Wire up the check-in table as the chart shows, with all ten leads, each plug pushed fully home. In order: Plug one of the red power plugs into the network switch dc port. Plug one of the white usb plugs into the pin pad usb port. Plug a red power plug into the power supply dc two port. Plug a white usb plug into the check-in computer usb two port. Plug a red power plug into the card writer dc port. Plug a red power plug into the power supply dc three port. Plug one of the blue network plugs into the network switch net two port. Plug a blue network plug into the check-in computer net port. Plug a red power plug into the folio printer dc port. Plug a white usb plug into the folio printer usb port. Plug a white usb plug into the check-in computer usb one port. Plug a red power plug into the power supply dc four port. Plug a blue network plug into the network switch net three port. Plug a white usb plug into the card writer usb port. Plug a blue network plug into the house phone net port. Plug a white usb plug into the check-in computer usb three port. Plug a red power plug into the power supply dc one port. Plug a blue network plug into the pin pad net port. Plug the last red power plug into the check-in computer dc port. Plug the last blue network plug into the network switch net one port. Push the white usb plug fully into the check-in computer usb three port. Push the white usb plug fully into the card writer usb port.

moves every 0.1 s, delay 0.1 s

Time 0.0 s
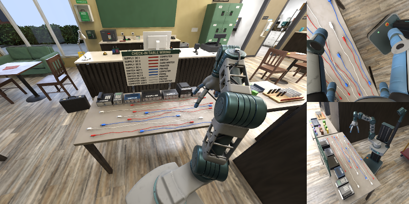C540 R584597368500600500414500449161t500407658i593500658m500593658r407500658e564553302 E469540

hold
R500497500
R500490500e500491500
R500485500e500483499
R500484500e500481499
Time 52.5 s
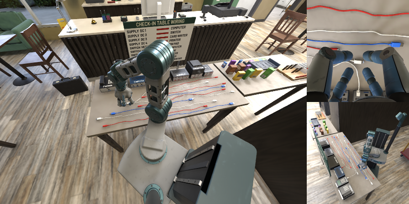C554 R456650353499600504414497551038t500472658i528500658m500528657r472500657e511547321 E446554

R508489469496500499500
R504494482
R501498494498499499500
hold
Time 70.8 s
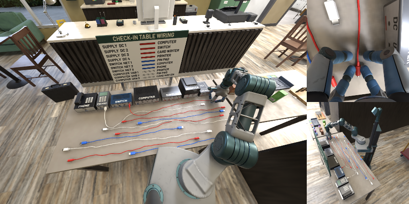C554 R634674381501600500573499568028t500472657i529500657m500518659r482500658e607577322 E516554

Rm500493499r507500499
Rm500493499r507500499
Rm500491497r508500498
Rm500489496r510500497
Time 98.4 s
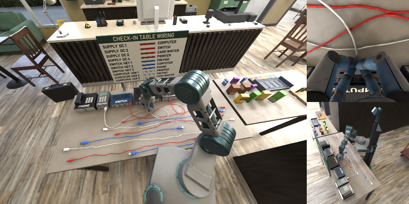C554 R493671366497598521420485559013t500488652i507500649m500519660r480500660e537566312 E516554

R500500498502500501500t500481506i523500508m500507497r493500497
R501499497503500501500i522500507m500509497r492500497
R501498496503500500500i515500505m500509499r492500499
R501496496503500500500i506500502r495500500
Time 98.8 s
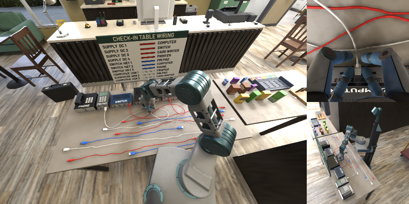C554 R493671365497597524420483558038t500471658i527500656m500527657r473500657e538565310 E516554

R501491494t500500499m500501500r499500500
R506485490t500501499
R517487485t500501500r501500500
R530491482499501500500i499500500
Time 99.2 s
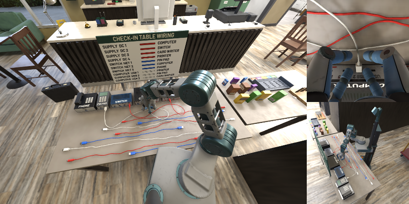C554 R496666361497597526420482558039t500471657i529500657m500529657r471500657e542561306 E516554

R542496481499505500500
R551499482498509500500t500501500
R557500487497514500500
R559500494496518500500
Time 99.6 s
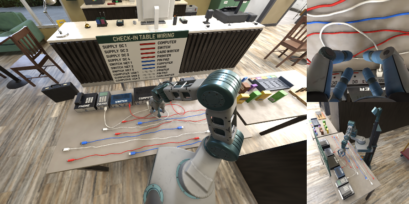C554 R517665354499597524428482568038t500472658i528500657m500528657r472500657e555556299 E516554

R560500500496520500500
R560500504496520500500
R561500505496520500500
R561499506496520500500
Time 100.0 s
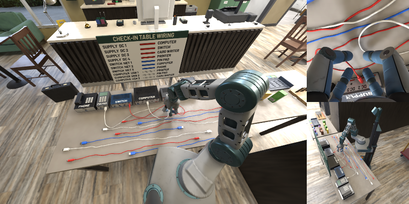C554 R542665354505598518451486586038t500472658i528500657m500528657r472500657e567554296 E516554

R561499506497520501500
R561499506497520501500
R561500506497520501500e525504499
R561500506497520501500
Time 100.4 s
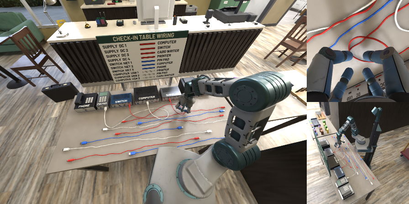C554 R572665357507599511483491598038t500472658i528500657m500528657r472500657e578554296 E516554

R562500506497520502500
R561499507498520502500
R561500507498520502500
R562500506498521502500
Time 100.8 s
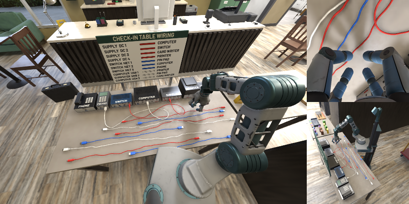C554 R595665359506600506509494599038t500472658i528500657m500528657r472500657e589556298 E516554

R563499506498520502500
R562499507499520502500
R560500506499519502500
R556500506499518503500
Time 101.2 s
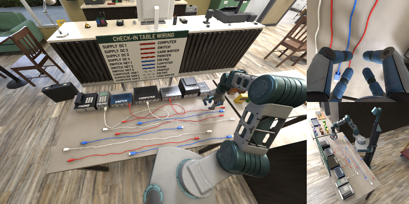C554 R624665362503600501541498591038t500472658i528500657m500528657r472500657e601561302 E516554

R549500505499515502500
R541500504500513501500e522515505
R530500504500510501500
R522500502500507501500
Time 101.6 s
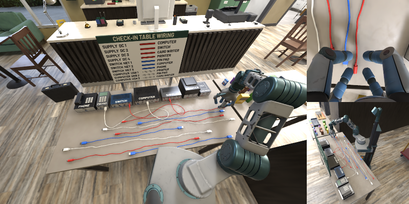C554 R640665363500600500556500583038t500472658i528500657m500528657r472500657e610567305 E516554

R511500502
hold
hold
hold
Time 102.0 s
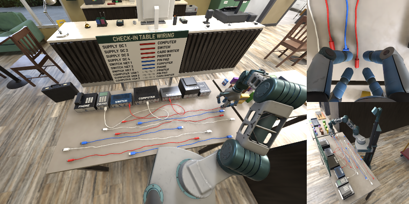C554 R641665363500600500558500582038t500472658i528500657m500528657r472500657e612568306 E516554

R502509499500501499500
R503517499501502498500
R503520499501502499500
R502517499500502499500
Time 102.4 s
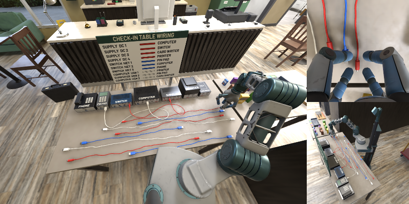C554 R643671363501600500560499580038t500472658i528500657m500528657r472500657e612570307 E516554

R502514499
R500510500
R501508500
hold
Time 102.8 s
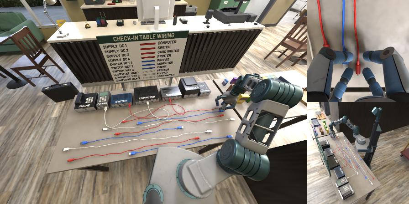C554 R643673363502600500560499580035t500474656i528500657m500528657r472500657e613572309 E516554

Rt500497502
Rt500496502
Rt500494503
R500499500t500499500
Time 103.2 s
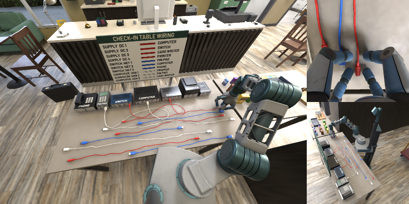C554 R643675363502600500560499580039t500471658i528500657m500528657r472500657e613572309 E516554

hold
R500498500
R500499500
hold
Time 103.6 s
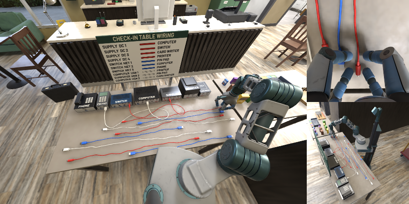C554 R643674363502600500560499580038t500472657i528500657m500528657r472500657e613572308 E516554

hold
Rm500498500r502500500
Rm500494501r506500501
hold
Rm500494501r506500501
Rm500494500r506500500
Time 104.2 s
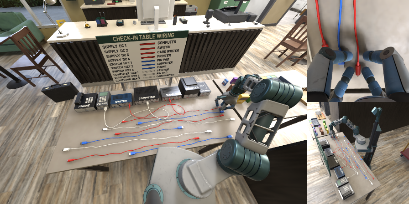C554 R643674363502600500560499580032t500472657i528500657m500523658r478500658e613572308 E516554

Rm500494500r506500500
Rm500494500r506500500
Rm500494500r506500500
Rm500494499r506500499
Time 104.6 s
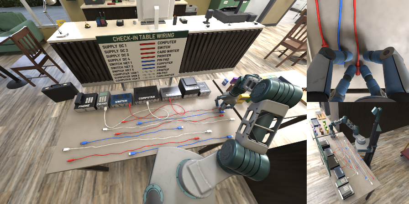C554 R643674363502600500560499580026t500472657i528500657m500516658r484500658e613572308 E516554

hold
Rm500494498r506500498
Rm500492498r508500498
Rr509500497
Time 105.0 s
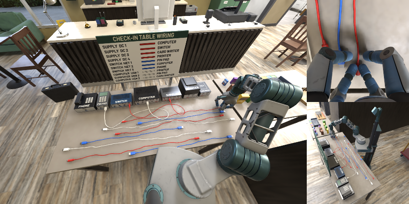C554 R643674363502600500560499580024t500472657i528500657m500514659r486500659e613572308 E516554

R500500500m500492498r510500496
R500497500m500489496r512500494
R500492500500499500500m500488494r511500494
R499486500500496500500
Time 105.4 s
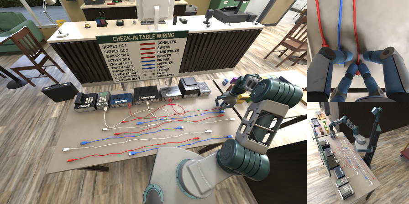C554 R643673363502600500560499580023t500472657i528500657m500514660r486500659e613571308 E516554

R499481499500491500500
R497477499500483501500
R494476499500476501500
R489479501500473501500
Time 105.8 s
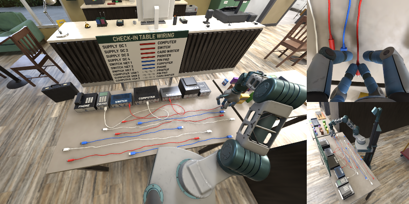C554 R641664363501600501540499592023t500472657i528500657m500514660r486500659e611567304 E516554

R484484504499472500500
R480491505499471500500
R477497506499471501500
R477500506499472501500
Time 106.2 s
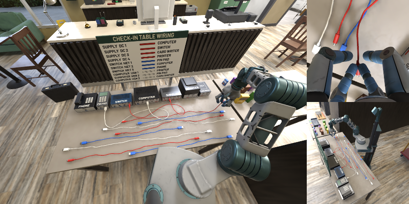C554 R635659364501600500504500600023t500472657i528500657m500514659r486500659e607565304 E516554

R477502507500472500500
R477505507500472500500
R478507507499472501500e494506504
R480511507499472501500
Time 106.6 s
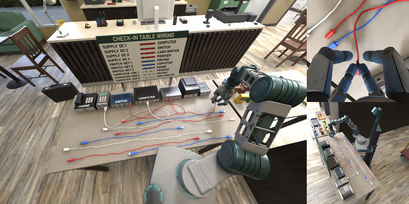C554 R625660367500600500463500593023t500472657i528500657m500514659r486500659e604566306 E516554

R483514507500472500500
R486514510500472500500
R489514514499473500500
R494512519500481500500
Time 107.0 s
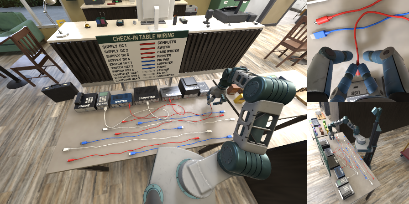C554 R618666371500600499428501569023t500472657i528500657m500514659r486500659e602569311 E516554

R496509521500490500500
R497506518
R498504514
R499502508
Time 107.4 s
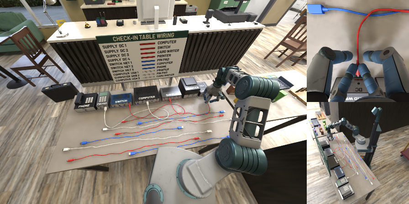C554 R616670379500600498419501559023t500472657i528500657m500514659r486500659e601574317 E516554

hold
hold
hold
R498499502500501500500
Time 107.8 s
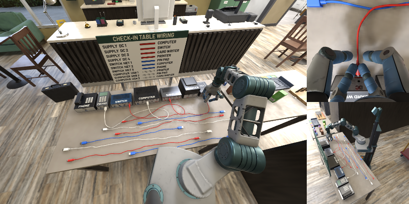C554 R616670380500600498419501559023t500472657i528500657m500514659r486500659e600574318 E516554

R497497505500502500500
R497498506500502500500
R499499505
R499500504
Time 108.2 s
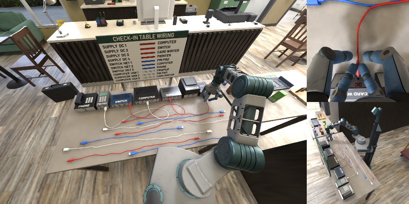C554 R615669382500600498421501561023t500472657i528500657m500514659r486500659e600575319 E516554

R499500503
R499500503501500500500
R500500503502500500500
R500500502503500500500
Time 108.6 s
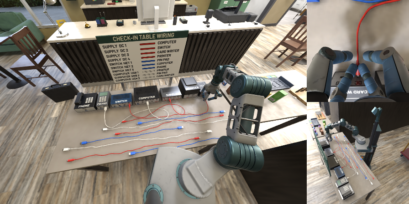C554 R615669383500600499421501561023t500472657i528500657m500514659r486500659e600575320 E516554

R499500502504500500500m500497498r503500498
R499500502505500501500m500498498r505500497
R500500503506500501500m500499498
Rm500498498r507500496
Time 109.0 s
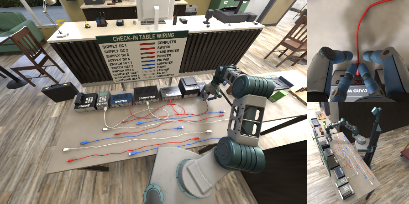C554 R615670384499600506421496561023t500472657i528500657m500514658r488500658e600574317 E516554

R500500500m500497498
Rm500498499r501500500
Rr499500501
Rm500499500
Rr499500500
Rt500503500i497500500m500504500r494500500
Rm500512500r486500500
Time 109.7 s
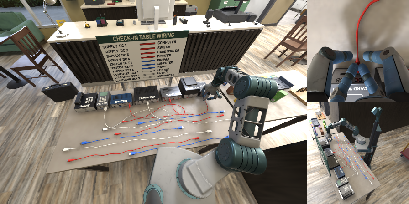C554 R615670385499600507421495561022t500472657i528500657m500513658r488500657e601573317 E516554

R500500499
R500500497
R501500496500499500500
R501500494499498500500
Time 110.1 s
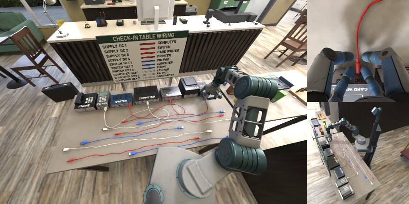C554 R615670383499600507421495561031t500475657i525500657m500524658r475500657e601573316 E516554

R502501492498498500500
R502503492495499499500
R502505495490499498500
R500507499488499498500
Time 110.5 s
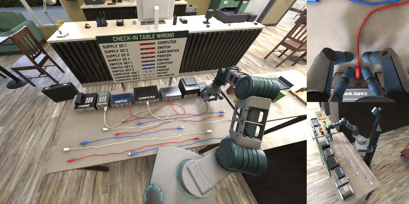C554 R616671381500600499419501559031t500475657i525500657m500525658r475500657e600574318 E516554

R499508501487500498500
R500505501491500498500
R499502501496500499500
hold
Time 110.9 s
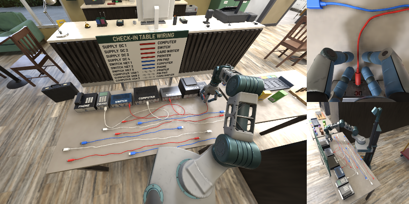C554 R616673380502599487419509558031t500475657i525500657m500525658r475500657e598579325 E516554

hold
R500501500
R501502499
R501502499
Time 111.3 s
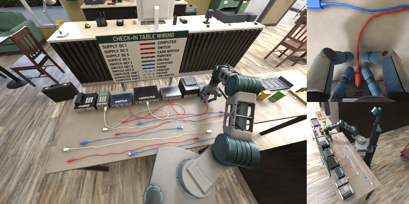C554 R616673380502599486419510558031t500475657i525500657m500525658r475500657e598579325 E516554

hold
hold
hold
Rm500494500r506500500
hold
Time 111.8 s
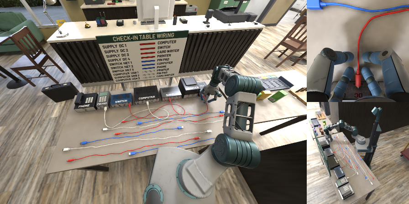C554 R616674380502599486419510558031t500475657i525500657m500524658r476500657e598579325 E516554

Rm500494500
Rm500494500r506500500
Rm500494500r506500500
Rm500494500r506500500
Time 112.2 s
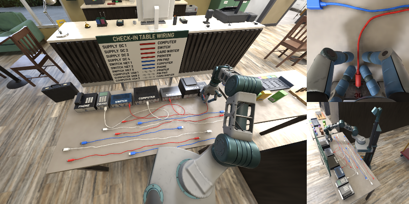C554 R616674380502599487419510558024t500475657i525500657m500517658r482500658e598579325 E516554

Rm500494500r506500500
Rm500494499r506500500
Rm500493498
Rm500490496r506500499
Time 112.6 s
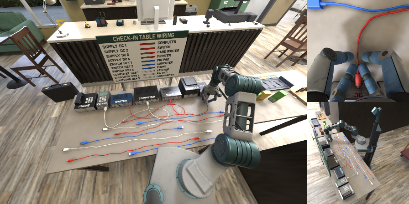C554 R616674380502599487419510558020t500475657i525500657m500514659r486500659e598579325 E516554

Rm500489495r507500498
Rm500488494r509500497
Rm500487493r511500495
R500498501m500487493r513500493
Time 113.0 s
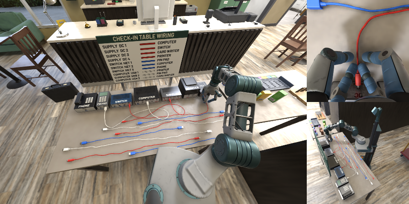C554 R616674380502599487419510558019t500475657i525500657m500512659r487500660e598579325 E516554

R499496502
R499495503504500500500
R500496503508500501500
R500498503513500502500m500496498r504500497
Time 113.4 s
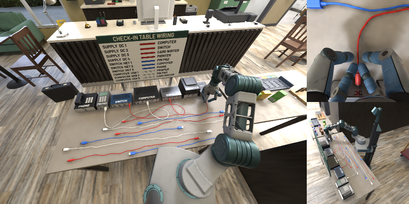C554 R616672381502599490419508559018t500475657i525500657m500512659r488500659e599577323 E516554

R499500504516500503500m500494497r505500497
R497500505515500503500m500492496r506500496
R497500508513500502500m500489495r509500495
R496501511508499501500m500488493r511500494
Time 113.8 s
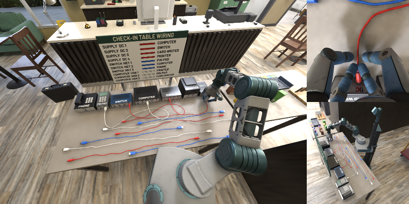C554 R616673382499599510420493559018t500475657i525500657m500512658r488500658e602572314 E516554

R496500512m500487493r512500494
R496500513
R496499512
R497497508m500498499r503500499
